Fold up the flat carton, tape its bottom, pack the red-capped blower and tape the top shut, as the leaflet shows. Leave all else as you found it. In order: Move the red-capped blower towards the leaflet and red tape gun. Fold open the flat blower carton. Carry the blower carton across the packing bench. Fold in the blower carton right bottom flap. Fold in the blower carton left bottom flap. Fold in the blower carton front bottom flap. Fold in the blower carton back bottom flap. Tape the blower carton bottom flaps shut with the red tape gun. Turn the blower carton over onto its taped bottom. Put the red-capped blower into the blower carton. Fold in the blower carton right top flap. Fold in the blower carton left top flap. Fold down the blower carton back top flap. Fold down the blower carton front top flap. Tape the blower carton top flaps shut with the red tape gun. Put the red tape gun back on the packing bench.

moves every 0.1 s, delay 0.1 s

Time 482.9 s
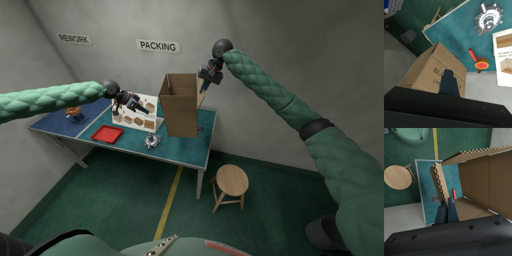C546 R515602407464593502407464505003e625600332 L441628397557579522445516582000e320560298 E505546

R519537481500506500500 L529528469507485502500
R514539479500506500500 L530526467506485501500
R509541479500505501500 L532523467506485501500e513524518
R507543479500506501500 L535521466507485501500
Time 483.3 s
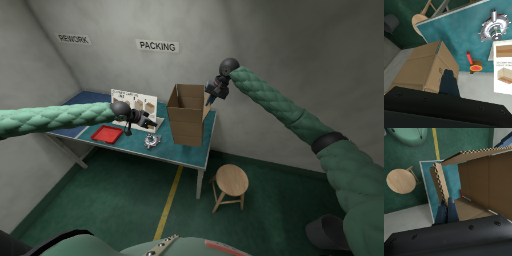C546 R522618400465593505408464513003e634608321 L451640385548578541429507570000e320565299 E505546

R505542479500506501500 L537516468507484501500
R505543479500506500500 L539515468507483500500
R504545482500504500500 L541513468507483499500e534546533
R503545487500503501500 L541511468507483499500
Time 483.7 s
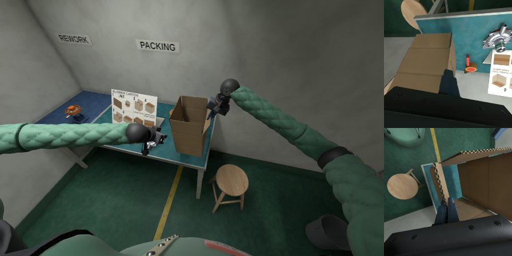C546 R524636391465593508409464521003e640618311 L466648372536573558415501552000e328580307 E505546

R502538492500502501500 L542509467507483498500
R501526496 L540508469508483497500
R500512498 L528505478506488498500e539540521
L513502489
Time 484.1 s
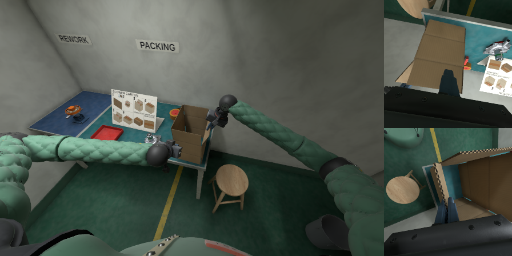C546 R525651388465593509410464524003e640625304 L480652360525567570406500533000e345602319 E505546

hold
L499499499500500500500
R500500499499500500527
hold
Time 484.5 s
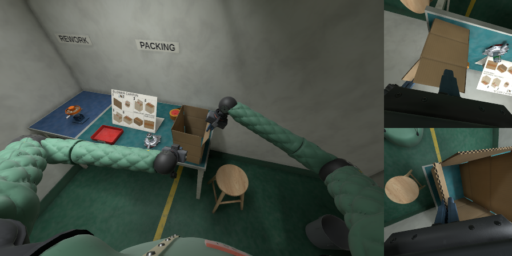C546 R525653388465593510410464524003e640625304 L485653356520564574403500526000e350606322 E505546

hold
L501499499
hold
hold
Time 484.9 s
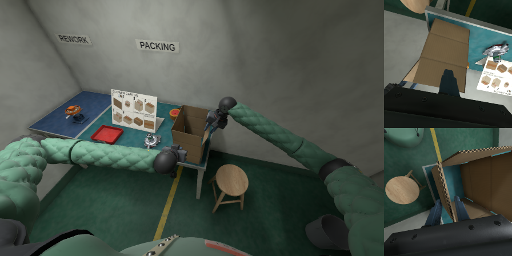C546 R525654388465593509410464524030e640625304 L485653356520564574403500526000e350606322 E505546

R500496498
R506481497
R514462496e509482506
R516455499501497499500
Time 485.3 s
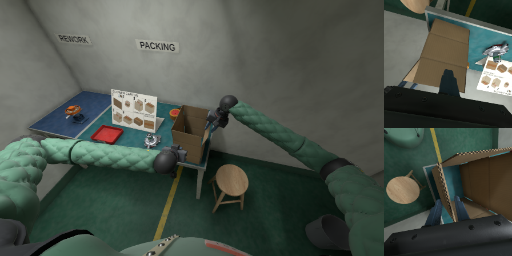C546 R525651388465593509410464524030e641624304 L485653356520564574403500526000e350606322 E505546

R513461504501492498500
R503476511501487497500 L501499502
R497488518502483496500 L502499506
R493497520502482496500 L502499508
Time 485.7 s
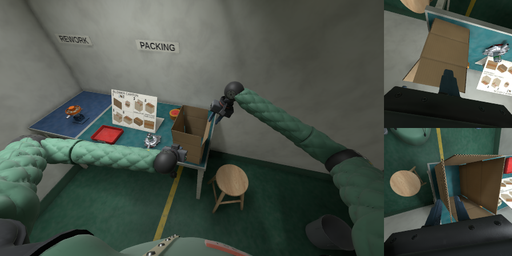C546 R529636391467594506406466511030e643616309 L485653358520564574403500526000e349606322 E505546

R493498520503482496500 L502499507
R493498519503481495500 L502499507
R494497519503481495500 L503499507
R493497519503482496500 L503498507
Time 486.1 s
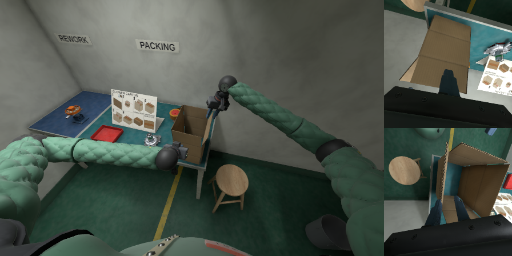C546 R527636398471596502405472488030e637611317 L486653360520564574403500526000e351606322 E505546

R494497520503482496500 L503498506
R494497520503482496500 L503498504
R494498520502482496500
R494497520503482496500
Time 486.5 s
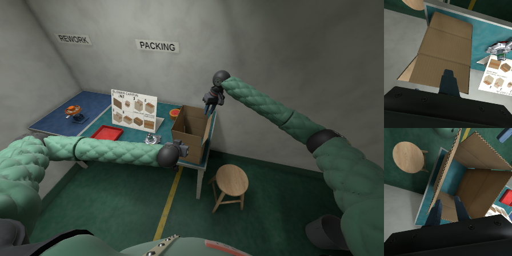C546 R524635408478597498411479459030e630607325 L487653363520564574403500526000e351606323 E505546

R494497520503482496500
R494497520503481496500
R494497521503481495500
R495497521503482495500
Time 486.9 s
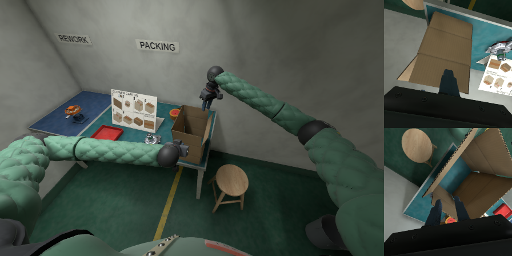C546 R522635416483599496423484439030e622602332 L487653363520564574403500526000e352606323 E505546

R495497520503482496500
R495497520503482496500e477484517
R494497520503482496500
R494496521503481496500
